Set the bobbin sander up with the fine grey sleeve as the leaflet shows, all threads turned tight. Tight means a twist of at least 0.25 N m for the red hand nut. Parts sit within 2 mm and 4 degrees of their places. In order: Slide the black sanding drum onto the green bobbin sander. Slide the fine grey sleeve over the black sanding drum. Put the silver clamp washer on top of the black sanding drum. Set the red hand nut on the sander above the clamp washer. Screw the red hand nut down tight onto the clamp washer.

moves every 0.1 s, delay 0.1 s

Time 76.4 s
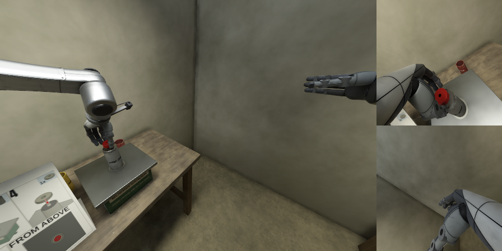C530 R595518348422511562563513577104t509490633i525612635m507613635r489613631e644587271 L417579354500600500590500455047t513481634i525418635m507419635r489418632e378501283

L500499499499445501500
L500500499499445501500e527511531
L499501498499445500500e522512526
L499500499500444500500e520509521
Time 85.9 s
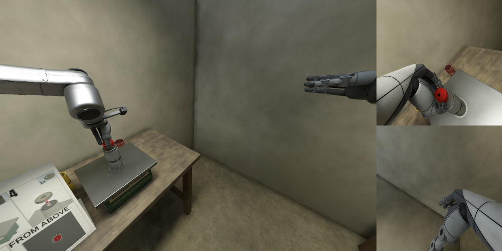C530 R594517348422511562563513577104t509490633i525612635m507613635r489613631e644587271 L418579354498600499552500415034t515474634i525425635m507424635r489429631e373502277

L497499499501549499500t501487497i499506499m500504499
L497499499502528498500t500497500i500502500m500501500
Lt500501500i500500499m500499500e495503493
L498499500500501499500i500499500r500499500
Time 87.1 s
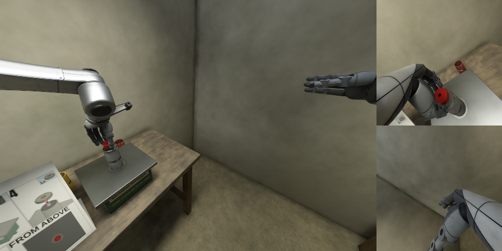C530 R595518348422511562563513577104t509490633i525612635m507613635r489613631e644587271 L417579354500600500588500452046t514480634i525418635m507419635r489418632e378500283

L499500499499445501500
L499500499499445501500e529510532
L500500499499444501500
L500500499500444500500
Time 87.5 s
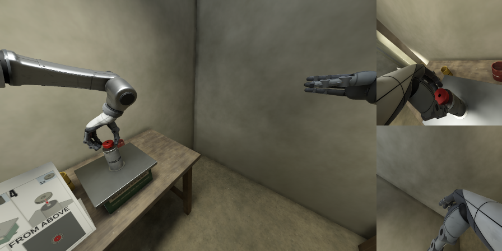C530 R595518348422511562563513577104t509490633i525612635m507613635r489613631e644587270 L417579354500600499595501532046t514480634i525418635m507419635r489417632e391501297

L499500499500445500500
L498500499499445500500e502519513
L499500498499445499500
L499500499500445499500
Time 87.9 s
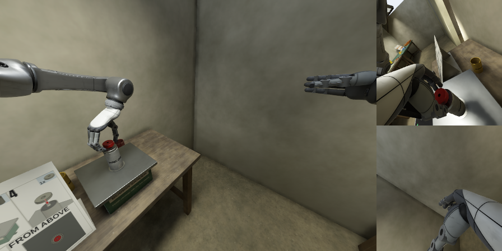C530 R595518347422511562563513577104t509490633i525612635m507613635r489613631e644587270 L417579354500600499540501592046t514480634i525418635m507419635r489417632e394509304

L498500499500445500500
L498500498500444499500e478509488
L499500498501444499500t500498500i500502500m500502500r500503500
L499499498501444499500t501495500i500505500m500505500r500505500
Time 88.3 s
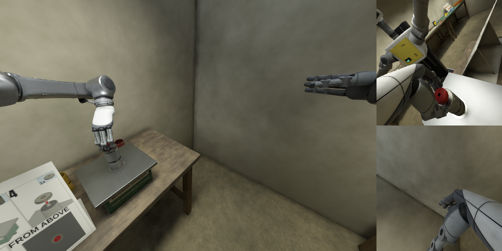C530 R595518347422511562563513577104t509490633i525612635m507613635r489613631e644587270 L417579354500600499459501591046t514480634i525418635m507419635r489417632e387514301

L499499499500450498500r500505500
L498499499500470498500i500505500m500505500r500505500
L499499499t500502500i500505500m500505500r500505500
L500499500501498499500t500501500i499500500m500501500r500505500
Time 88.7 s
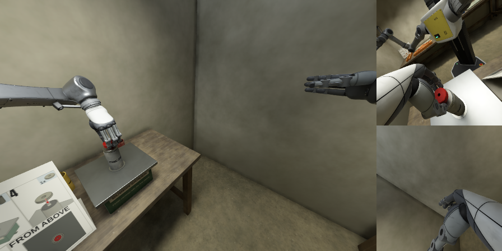C530 R595517347422511562563513577104t509490633i525612635m507613635r489613631e644587271 L417579354501600499416501555037t514476634i525424635m507423636r489424632e376514292

Lt500492499i499503499m500502499
Lt501484497i499508498m500504498
L499500499500505500500t502478495i499513497m499507498
L499500498500525500500t502477493i499514496m499508497e517502519
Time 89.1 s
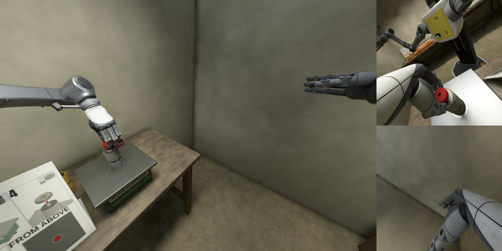C530 R595517348422511562563513577104t509490633i525612635m507613635r489613631e644587271 L417579354501600500416501555035t515474633i525424635m507423635r489428632e375514291

L500500498500545500500t502475493i499516496m500510497r500501500
L500500499500554500500t502475493r500502500
L500499499500555500500t502475493e533497526
L499500498500555501500t502475493i498516496
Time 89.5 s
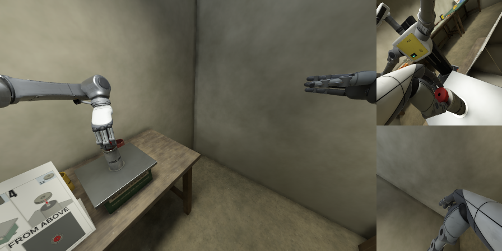C530 R595518347422511562563514577104t509490633i525612635m507613635r489613631e644587270 L417579354502600500467501595033t515474634i526425635m507424635r489429632e384515299

L499500498500555501500t502475493
L499499498500556501500t502475492i498515496
L499500498500556501500t502474492e513483499
L499500499500555501500t502474492
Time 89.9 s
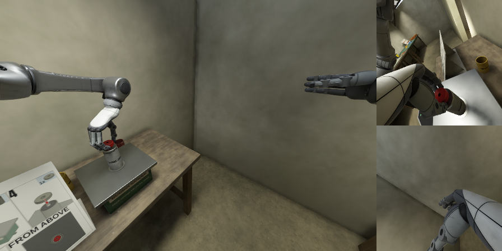C530 R595518347422511562563514577104t509490633i525612635m507613635r489613631e644587270 L417579354502600499548500588033t515474634i525425635m507425635r489430631e393511304

L499499498500555501500t502474492
L498500498501555501500t502474493e493483483
L498500499501555500500t502474493
L498499499500555500500t502474492
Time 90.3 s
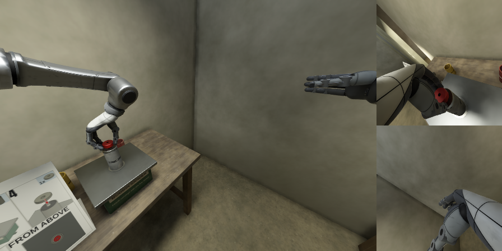C530 R594517347422511562563513577104t509490633i525612635m507613635r489613631e644587270 L417579354500600499597501524033t514475634i525426635m507425635r489430631e392503298

L498500499500555500500t502474492m500508498e474493471
L498500499501555500500t502474492
L498500499501555500500t502473492
L498500499501555499500t502474492
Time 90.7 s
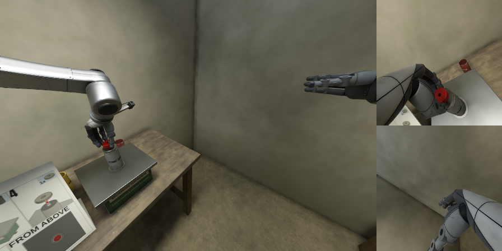C530 R594517348422511562563513577104t509490633i525612635m507613635r489613631e644587271 L417579354498600499583501444033t514475634i525426635m507425635r489430631e381500286

L498500499501555499500t502474492e461517458
L499500498501555499500t502474492i498514496
L499500498501550499500t501482496i499510498m500505499
L498499499501530498500t500495499i500503499m500502499
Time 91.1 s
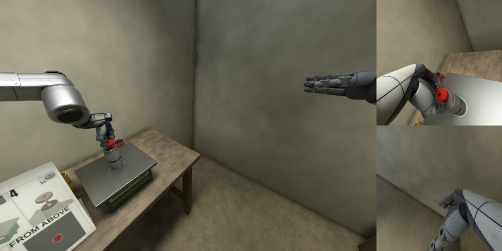C530 R595518348422511562563513577104t509490633i525612635m507613635r489613631e644587271 L418579354498600500516500401033t515474634i525425635m507425636r489430631e365507269

Lt500501500i500501500m500500499
Lt500501500i499500500m500499500r500499500
L500500499500495499500i500499500r500498500
L500500499500476499500t500501500m500499500r500498500e513487514
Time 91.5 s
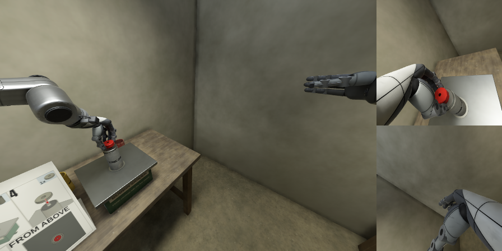C530 R595518348422511562563513577104t509490633i525612635m507613635r489613631e644587271 L417579354499600501500501400037t514477634i525424636m507424635r489430632e361511264

L500500499500457500500t500503500i500497500m500497500r500496500
L501498500500448501500t499505500i500495500m500495500r500493500
L501498500500445501500t500503500i499495500r500490500e539479543
L500499499500444501500i500498500
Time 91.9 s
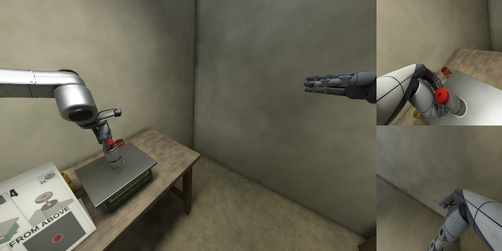C530 R595517348422511562563513577104t509490633i525612635m507613635r489613631e644587271 L417579354500600500559500419045t514480634i525419635m507419636r489423632e369504274

L500499499500444502500
L500500499499445502500e539498540
L500499499499445501500
L500499499500445501500
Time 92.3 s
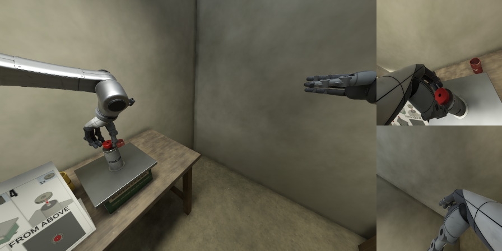C530 R595518348422511562563513577104t509490633i525612635m507613635r489613631e644587270 L417579354500600499599500489046t513481634i525418636m507418636r489417632e385500290

L499500499500445501500e522514528
L499500499499444500500
L499500499499444500500
L499501499500445500500e503520514
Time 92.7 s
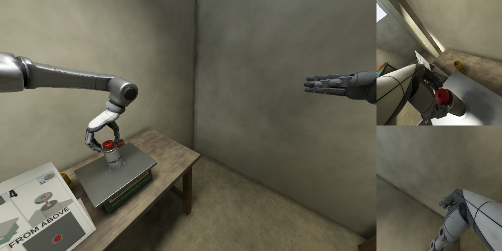C530 R595518347422511562563513577104t509490633i525612635m507613635r489613631e644587270 L417579354500600499575501567046t513481634i525418636m507418636r489417632e394505301

L499500499500445499500
L500499499500445499500
L499500499500445499500
L498500499500445499500e478510489
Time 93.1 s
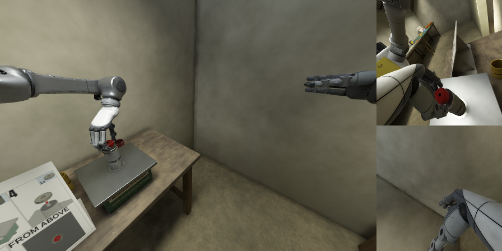C530 R595517347422511562563513577104t509490633i525612635m507613635r489613631e644587270 L417579354500600499502501600046t513481634i525418636m507418636r489417632e392513304

L498500498500444499500t500498501i500502500m500503500r500502500
L499499498501444499500t501494501i500506500m500506500r500506500
L499499499501448499500t501491500i500509500r500509500
L499499499500467498500t501494500i500506500m500506500r500506500e482498480
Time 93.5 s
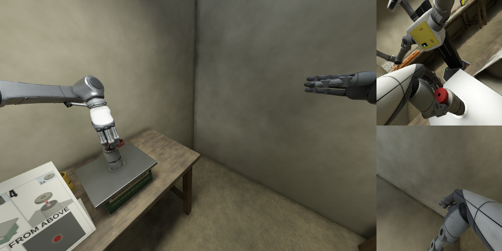C530 R595518347422511562563513577104t509490633i525612635m507613635r489613631e644587270 L417579354500600500428500569038t514477635i525422636m507422636r489422632e380515296

L499499499t500499499i499501499m500501499r500506500
Lt501489497i499506498m499504498
Lt502478494i498511497m499506497
Lt503472492i498515496m499509497
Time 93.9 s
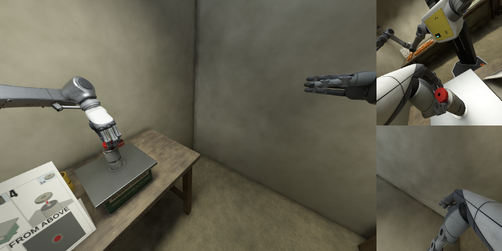C530 R595518348422511562563513577104t509490633i525612635m507613635r489613631e644587270 L417580354501600499416501554035t514474634i525424635m506424635r489429632e376514291

Lt502474492i498516496
L500499498501512500500t502475493
L500499499501534500500t502475493
L500499499500550501500t502475492
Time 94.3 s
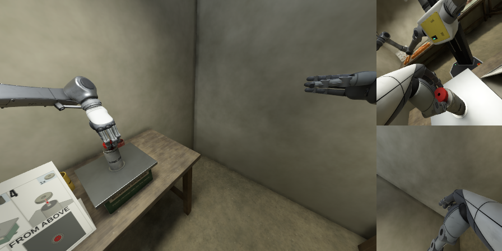C530 R595517347422511562563513577104t509490633i525612635m507613635r489613631e644587270 L417580354502600501425501566033t515473634i525424635m506424635r489429632e377515292

L501499499500554501500t502474492m501508498
L500499499500555501500t501475492e532495523
L500499498500555501500t501474492
L500499498500555501500t501475492
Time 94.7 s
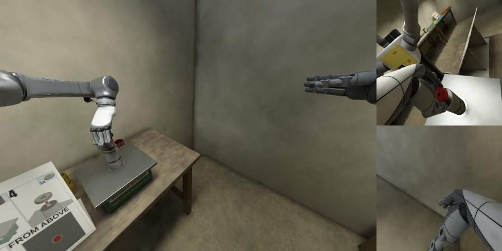C530 R595518347422511562563513577104t509490633i525612635m507613635r489613631e644587270 L417580354502600500496500600033t515473634i525424635m507424635r489429632e388515302

L499499498500556501500t501474492e517485503
L499499498500556501500t501474492
L499499498500555501500t501474492
L498499498500555501500t501474492e497482487
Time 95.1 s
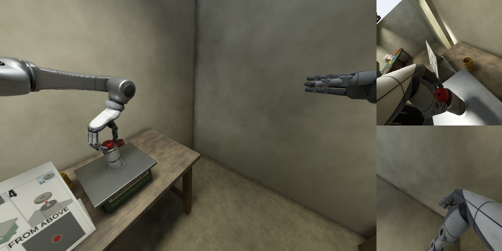C530 R595517347422511562563513577104t509490633i525612635m507613635r489613631e644586270 L417579354501600499571500571033t515474634i525425635m507425635r489429632e394508303

L498499498501556501500t501474492
L498499498501555500500t501473492
L498499499500555500500t501473492e477490473
L498499499501555500500t501473492
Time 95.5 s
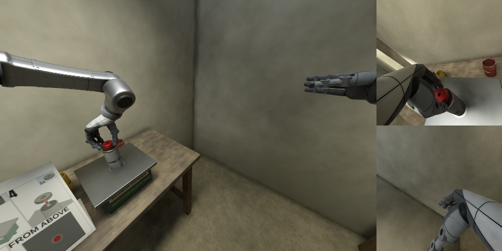C530 R594518347422511562563513577104t509490633i525612635m507613635r489613631e644587270 L417580354499600499600500495033t515474634i525425635m507425635r489429632e389502295

L498499498501555500500t501473492
L498499499501556499500t501473492i499514496
L498499499500556499500t500473492e461513458
L498499499501555499500t500473492
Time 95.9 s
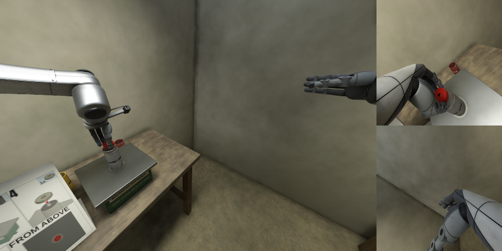C530 R594518348422511562563513577104t509490633i525612635m507613635r489613631e644587271 L417580354499600499564500423033t515474634i525425635m507425635r489429632e374502280

L498500498501555499500t500473492
L498499499501544499500t500486497i499507499m500503499
L498499500501522498500t500501500i500501500m501500500
Li500501500m500499500r500499500
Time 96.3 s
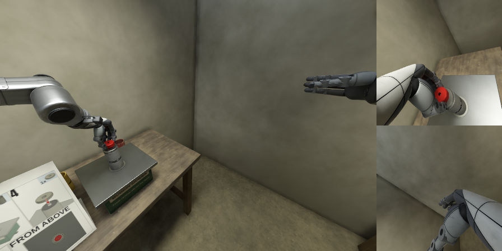C530 R595518348422511562563513577104t509490633i525612635m507613635r489613631e644587271 L417580354498600500501500400033t515474634i525423635m506425635r489429632e362510266

Lt500501500i500501500m500499500
L501499498500489499500i500500499m500498500r500498500
L500499498500467500500t500500499i500499500r500498500e518482519
L500499499500452500500t500498500i499500500m500504500r500501500
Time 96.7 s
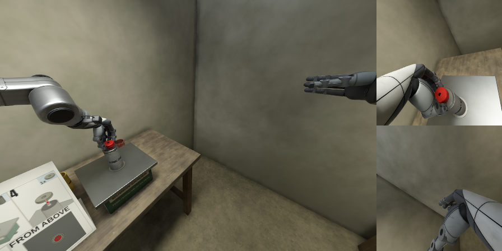C530 R595518348422511562563513577104t509490633i525612635m507613635r489613631e644587271 L417580354500600500512500401038t514476634i526422635m507423635r489428632e361511265

L501498500501446501500t500499500i499500500
L501499500501455502500t500500501m500502500e534483538
L500499500500476502500t501490498i500505499m500501499
Lt502479495i499511498m500504498
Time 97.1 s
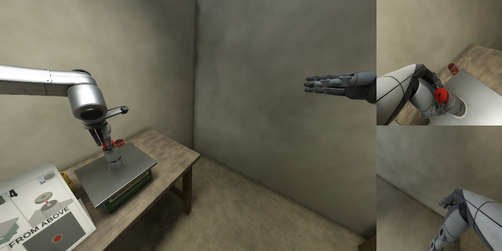C530 R595518348422511562563514577104t509490633i525612635m507613635r489613631e644587270 L417580354499600500572501430037t514477635i525423635m507425636r489429632e373502278

Lt503471491i499515496m500507497
Lt502473492i499513497
L499499500500505500500t503469490i498516496m499509497
L499498500500516500500t503468489i498517495
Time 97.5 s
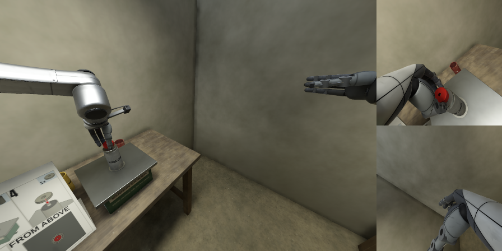C530 R595518348422511562563513577104t509490633i525612635m507613635r489613631e644587271 L417580354499600500572501431033t515474634i525425635m507425635r489429632e375501280

L498498499501525500500t503466488i498519495m500511497r500502500
L498499499501528500500t503466488
L499500499500498500500t503467488
Lt503467488i499520494m500509497
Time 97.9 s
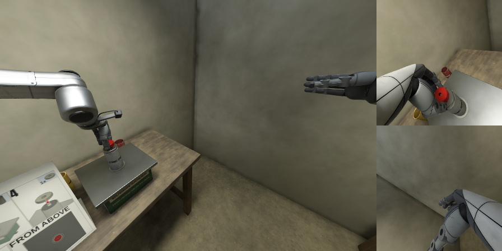C530 R595517348422511562563513577104t509490633i525612635m507613635r489613631e644587271 L417580354499600500550501413032t515473634i524424635m506427635r489431632e369504274

Lt503467489
Lt503467488
Lt503467488
Lt502471491i498517495m500508497
